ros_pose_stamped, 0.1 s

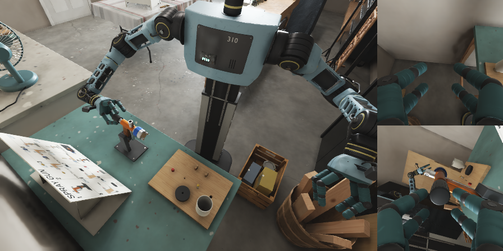R 367 -334 993, 18 98 0, 36 -7 -93, 36, tips 18 -26 131, 19 26 131, -19 26 131, -19 -26 131. L 442 439 1092, 70 -6 -71, -9 -100 0, 39, tips 19 28 131, 19 -27 131, -19 -27 131, -19 27 131. Base. Camera 741 143 1559, -61 -24 -75, -41 91 4
right_pose: {position: {x: 0.3666, y: -0.3343, z: 0.9929}, orientation: {x: -0.705, y: -0.068, z: -0.196, w: 0.678}}
right_gripper: {position: 0.0361}
right_thumb: {thumb_x: 0.0182, thumb_y: -0.0261, thumb_z: 0.1308}
right_index: {index_x: 0.0186, index_y: 0.0262, index_z: 0.1313}
right_middle: {middle_x: -0.0186, middle_y: 0.0258, middle_z: 0.1313}
right_ring: {ring_x: -0.0186, ring_y: -0.0257, ring_z: 0.1308}
left_pose: {position: {x: 0.4421, y: 0.4392, z: 1.0915}, orientation: {x: 0.923, y: -0.040, z: 0.382, w: 0.016}}
left_gripper: {position: 0.0389}
left_thumb: {thumb_x: 0.0186, thumb_y: 0.0277, thumb_z: 0.1310}
left_index: {index_x: 0.0186, index_y: -0.0275, index_z: 0.1310}
left_middle: {middle_x: -0.0186, middle_y: -0.0273, middle_z: 0.1310}
left_ring: {ring_x: -0.0186, ring_y: 0.0271, ring_z: 0.1308}
base: {forward: 0.0000, left: 0.0000, turn_left: 0.000}

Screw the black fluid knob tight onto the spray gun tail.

right_pose: {position: {x: 0.3682, y: -0.3340, z: 0.9894}, orientation: {x: -0.693, y: -0.136, z: -0.261, w: 0.658}}
right_gripper: {position: 0.0364}
right_thumb: {thumb_x: 0.0182, thumb_y: -0.0259, thumb_z: 0.1308}
right_index: {index_x: 0.0186, index_y: 0.0261, index_z: 0.1314}
right_middle: {middle_x: -0.0186, middle_y: 0.0261, middle_z: 0.1314}
right_ring: {ring_x: -0.0186, ring_y: -0.0258, ring_z: 0.1307}
left_pose: {position: {x: 0.4420, y: 0.4393, z: 1.0915}, orientation: {x: 0.923, y: -0.040, z: 0.382, w: 0.016}}
left_gripper: {position: 0.0387}
left_index: {index_x: 0.0186, index_y: -0.0280, index_z: 0.1312}
left_middle: {middle_x: -0.0186, middle_y: -0.0271, middle_z: 0.1310}
left_ring: {ring_x: -0.0186, ring_y: 0.0273, ring_z: 0.1308}
base: {forward: 0.0000, left: 0.0001, turn_left: 0.000}
